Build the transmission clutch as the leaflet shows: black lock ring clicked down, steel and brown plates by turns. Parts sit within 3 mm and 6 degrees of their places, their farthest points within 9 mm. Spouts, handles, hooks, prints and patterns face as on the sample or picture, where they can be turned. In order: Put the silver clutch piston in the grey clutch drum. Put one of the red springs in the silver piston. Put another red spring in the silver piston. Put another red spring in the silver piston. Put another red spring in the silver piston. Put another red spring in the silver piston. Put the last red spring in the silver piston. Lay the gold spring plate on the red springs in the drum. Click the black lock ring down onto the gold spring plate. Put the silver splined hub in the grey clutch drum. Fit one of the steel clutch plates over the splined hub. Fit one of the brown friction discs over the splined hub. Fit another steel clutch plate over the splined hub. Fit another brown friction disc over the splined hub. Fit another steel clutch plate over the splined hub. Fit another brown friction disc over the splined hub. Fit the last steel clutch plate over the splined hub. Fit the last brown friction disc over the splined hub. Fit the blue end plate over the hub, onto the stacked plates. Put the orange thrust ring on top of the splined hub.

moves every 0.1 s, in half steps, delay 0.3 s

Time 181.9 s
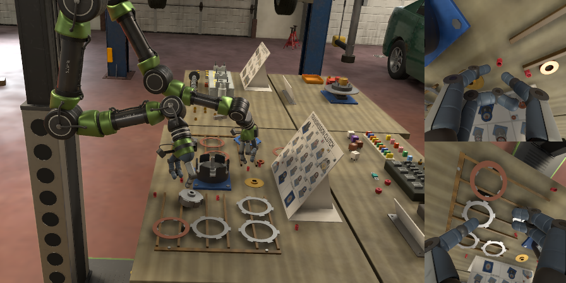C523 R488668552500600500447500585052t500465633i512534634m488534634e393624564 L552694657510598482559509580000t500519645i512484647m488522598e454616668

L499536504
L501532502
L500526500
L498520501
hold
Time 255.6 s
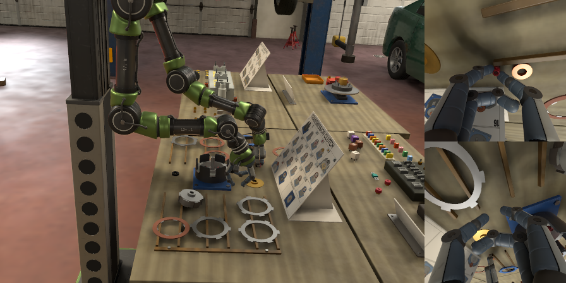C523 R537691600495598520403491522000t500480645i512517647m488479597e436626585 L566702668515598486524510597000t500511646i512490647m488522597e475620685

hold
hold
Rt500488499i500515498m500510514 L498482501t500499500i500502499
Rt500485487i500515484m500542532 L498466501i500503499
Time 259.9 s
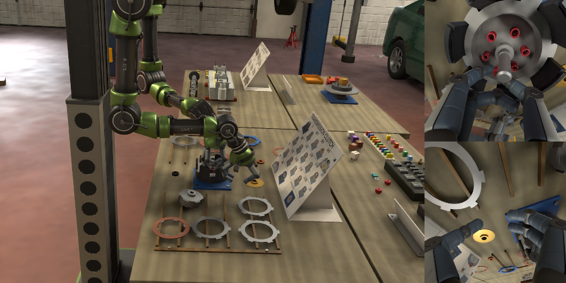C523 R537691600495598520403491522037t500472629i512527630m488527630e437626585 L513692624496598479595510528000t500511645i512490647m488522597e442627696

hold
L498500501
hold
hold
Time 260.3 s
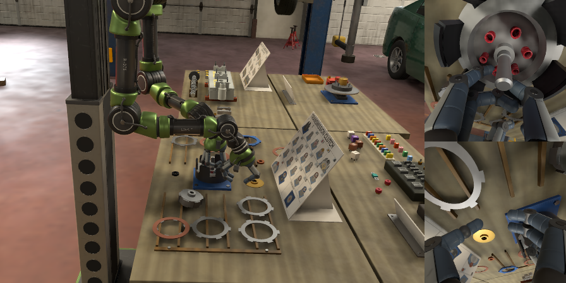C523 R537691600495598520403491522037t500472629i512527630m488527630e437626585 L513694624496598480595510528000t500511645i512490647m488522597e443627695

Lt500511500i500492500
Lt500513499i500491499
Lt500511498
Lt500506500i500494500
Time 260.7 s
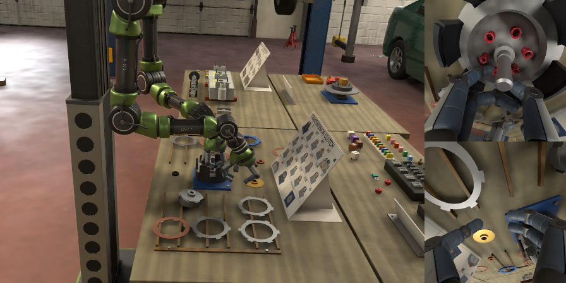C523 R537691600495598520403491522037t500472629i512527630m488527630e437626585 L513694624496598479595510528000t500511645i512490647m488522597e443627695

Lt500498501i500497501
Lt500495503i500498503
Li500501503
Li500503502
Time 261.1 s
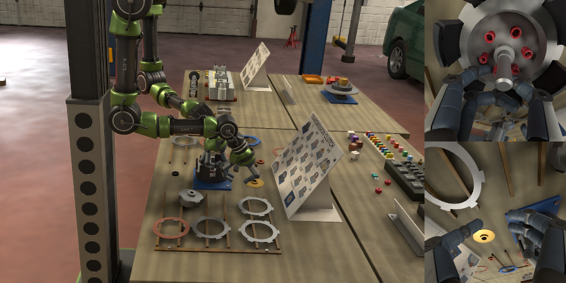C523 R537691600495598520403491522037t500472629i512527630m488527630e437626585 L513694624496598480595510528002t500522643i512484646m488522597e443627695

Li500504501
Li500504500
Li500503498
Li500499498
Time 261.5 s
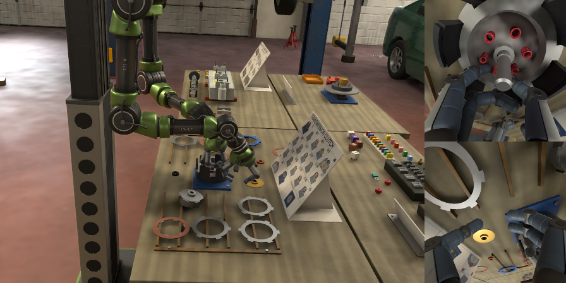C523 R537691600495598520403491522037t500472629i512527630m488527630e437626585 L513694624496598479595510528000t500518646i512484648m488522597e443627695

Li500497499
hold
L498482501i500497500
L498454501
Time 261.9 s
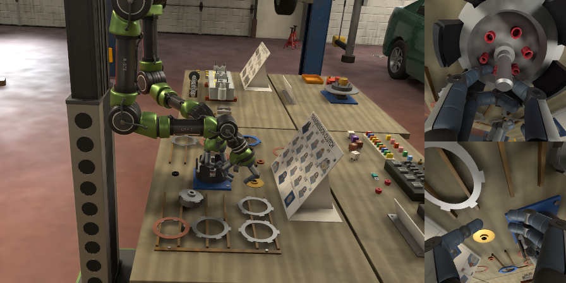C523 R537691600495598520403491522037t500472629i512527630m488527630e437626585 L513694624496598479595510528000t500517646i512487647m488522597e443627695

L498420501
L499396502500496500500
R506502513498500499500 L497396520502488501500
R518506534493500496500 L497416549505474503500
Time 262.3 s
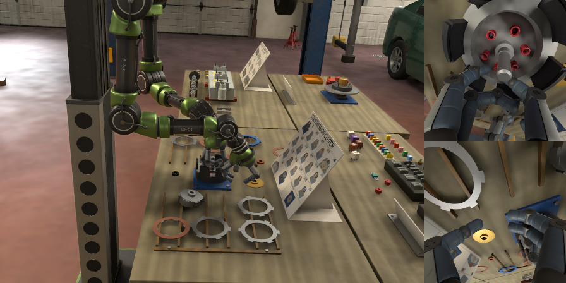C523 R537691600495598520403491522037t500472629i512527630m488527630e437626585 L513690624496598479595510528000t500517646i512484647m488522597e443627696

R534510561488500493500 L498450580507462504500
R549514582485500490500 L500484600509456504500
R557518596482500487500 L498508609509454504500
R558520602480500487500 L499522613509454504500
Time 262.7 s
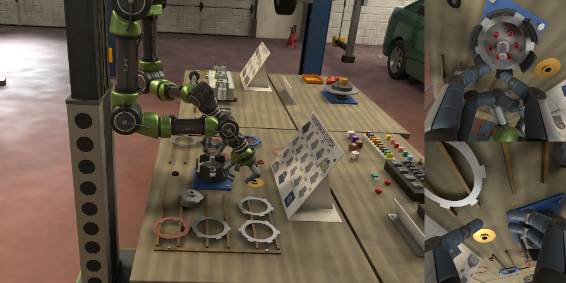C523 R538691603496598518403492522037t500472629i512527630m488527630e438626585 L513674628497598481592510537000t500517646i512484647m488522597e442627697

R555518597480500487500 L499526611509454504500
R548514586484502488500 L499530611509456504500
R539512570487502491500 L498530609509456504500
R527508550492500494500 L498530609509456504500
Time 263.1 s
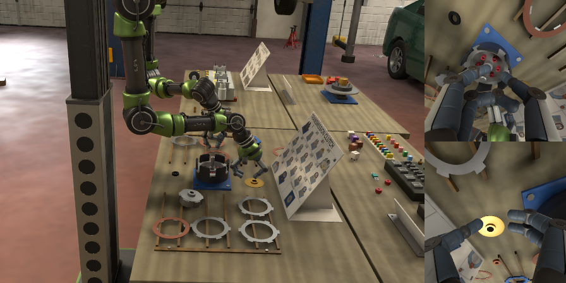C523 R548695618503600507403501523037t500472629i512527630m488527630e448627587 L514675647500599485579510561000t500517646i512484647m488522597e436626701

R515504531494500495500 L498530609509454502500
R506502515 L498532609511454503500
L498530609511454503500
L498530609511454503500
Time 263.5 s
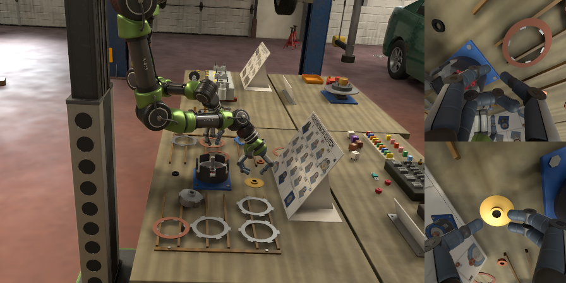C523 R555697630508600499403508523037t500472629i512527630m488527630e459625593 L514680666501599490560508580000t500517646i512484647m488522597e431626704

R500500500 L499530606509456504500
L498528601509458502500
L500524585507464502500
L498518565507472502500
